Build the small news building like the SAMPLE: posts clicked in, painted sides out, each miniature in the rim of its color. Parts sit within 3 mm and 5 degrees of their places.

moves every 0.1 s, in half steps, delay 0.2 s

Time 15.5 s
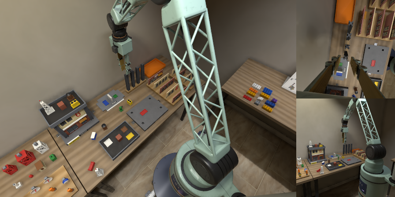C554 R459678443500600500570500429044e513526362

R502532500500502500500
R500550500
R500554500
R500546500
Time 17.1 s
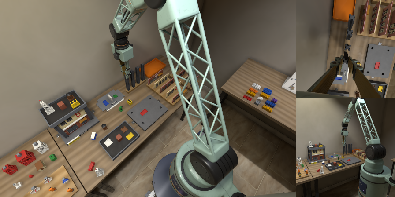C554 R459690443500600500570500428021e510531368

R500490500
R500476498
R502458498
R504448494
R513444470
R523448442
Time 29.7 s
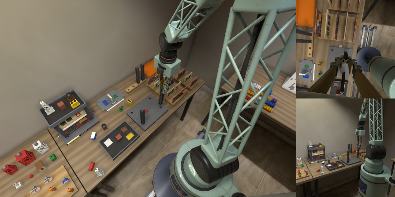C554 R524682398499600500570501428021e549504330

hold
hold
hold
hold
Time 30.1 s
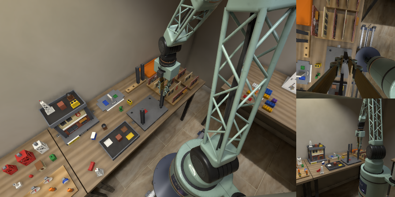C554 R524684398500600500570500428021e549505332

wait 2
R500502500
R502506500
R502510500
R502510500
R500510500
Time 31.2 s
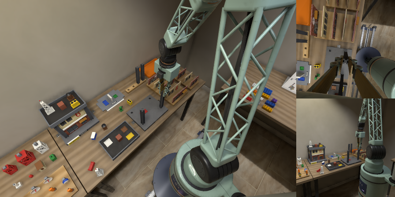C554 R525687398500600500570500428021e548506335

R500512500
R500512500
R500510500
R500506500
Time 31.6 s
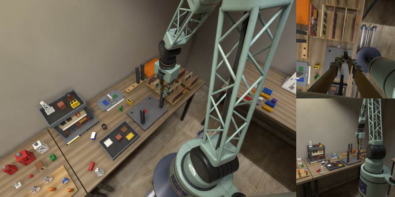C554 R525689398500600500570500428021e547507337

R500500500
hold
hold
hold
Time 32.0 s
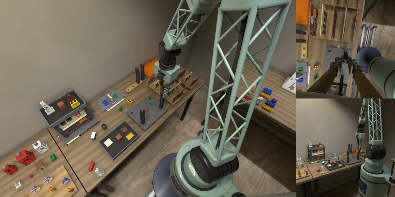C554 R525690398500600500570500428021e547507337

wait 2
R500506500
R500510500
R500514500
R500518500
R500516498
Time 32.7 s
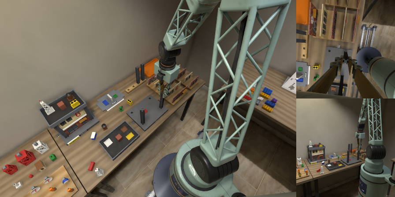C554 R525690399500600500570500428021e547507338

R500514498
hold
hold
R502502498
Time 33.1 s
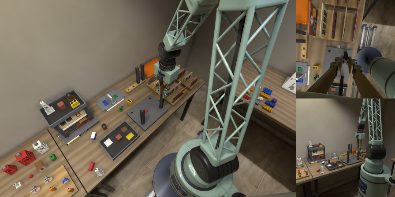C554 R525691398500600500570500428021e546507339

R502496498
hold
hold
R500498498498500500519
R500500498
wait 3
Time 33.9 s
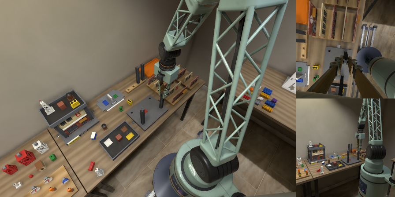C554 R525691398500600499570500428034e546507339

hold
hold
R500488502
R500472502500498500504
R500446500
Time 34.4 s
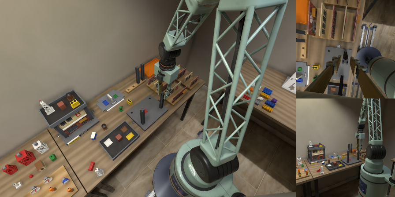C554 R525691398500600499570500428040e547507338

R498432502
R488430516
R473438537
R453456565
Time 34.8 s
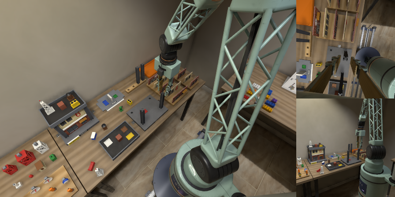C554 R524678400500600500570500429044e550503328

R438470587
R428486601
R426492601
R424498602
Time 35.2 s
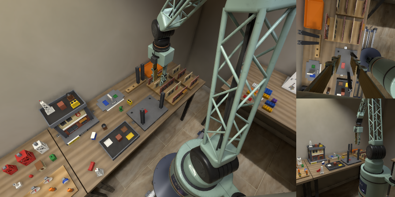C554 R513670416501600499570499429044e545506336

R426498603504500502500
R428498603
R426498603
R426504601
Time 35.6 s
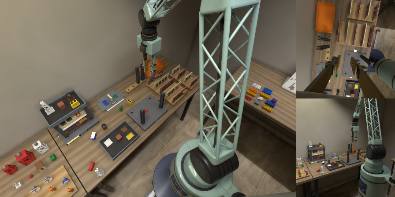C554 R498669436501600498570498429044e536514351

R432508595
R440516583
R451526567
R465536545
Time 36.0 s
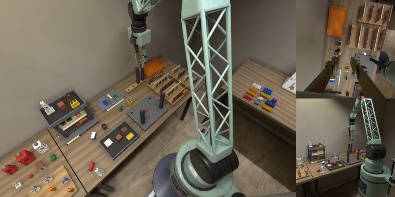C554 R484670455501600498570498429044e527524366

R479540530
R490534514
R496524504
hold
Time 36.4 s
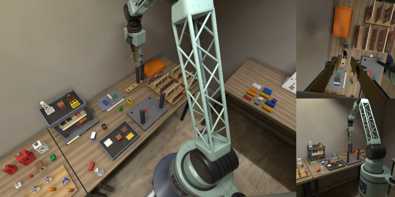C554 R479677463501600499570499429044e523530373

hold
R500500500
hold
hold
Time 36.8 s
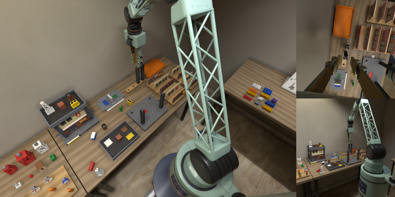C554 R479678462500600500570500429044e523530373

hold
R500516500500502500500
R500532498
R500550500
R500552500
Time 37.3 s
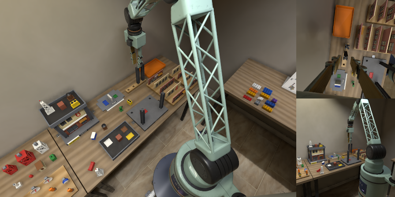C554 R479681462500600500570500428044e522531374

R500544500
R500528500
hold
R500502500
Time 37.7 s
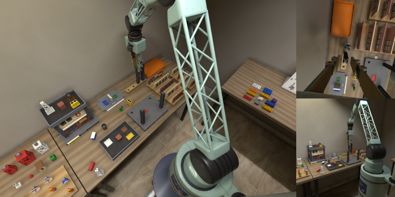C554 R479690462500600500570500428044e520534378

hold
R500500500500500500460
R500502500500500500460
R500500500500500500460
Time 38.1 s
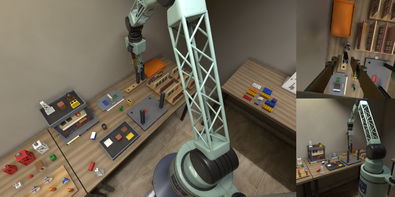C554 R479691462500600500570500428044e520534378

R500500500500500500465
hold
hold
hold
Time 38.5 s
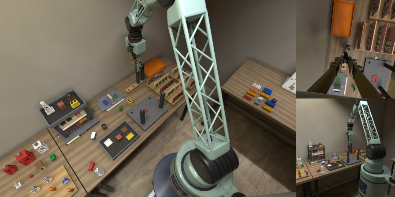C554 R479691462500600500570500428021e520534378

hold
R500488500
R500474498
R500454496
R498446490
R495442462
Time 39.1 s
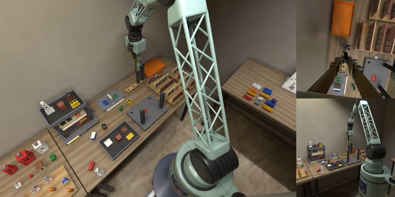C554 R479687462500600500570500428021e521532376

R491448430
R488464396
R486480378
R485492370
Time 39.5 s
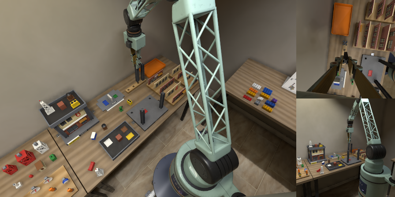C554 R478676452500600501570501428021e524523363

R485496368
R485498368
R485498368
R485502370
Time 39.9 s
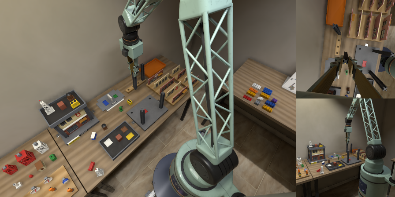C554 R474674425500600502570502428021e525514345

R485504376
R488514390
R490522408
R491536436
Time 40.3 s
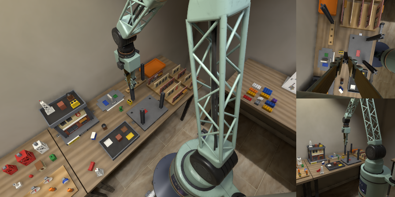C554 R471675399500600503570502428021e526509331

R495540460
R498538480
R498524494
R500512500
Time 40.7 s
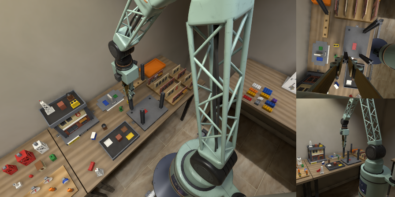C554 R470682387500600501570500428021e523509330

hold
hold
hold
hold
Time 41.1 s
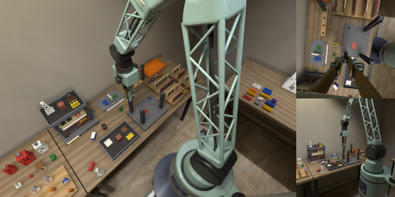C554 R470684387500600500570500428021e522510331

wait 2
R500502500
R498506500
R498510500
R500512500
R500510500
